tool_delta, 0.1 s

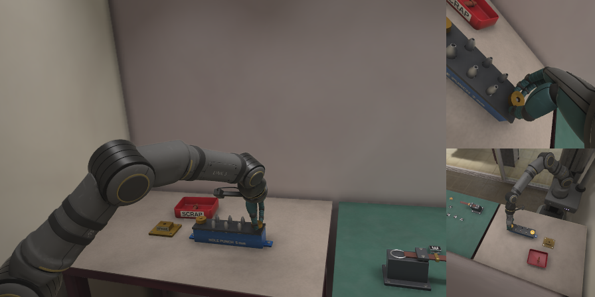R 50 472 880, 0 100 -1, 30 1 95, 21, tips 10 22 104, 21 56 105, 5 57 104. Camera 534, -2 28 96, 100 8 0

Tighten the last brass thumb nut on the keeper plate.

R499500500499500559485t505516495i498492498m500493498
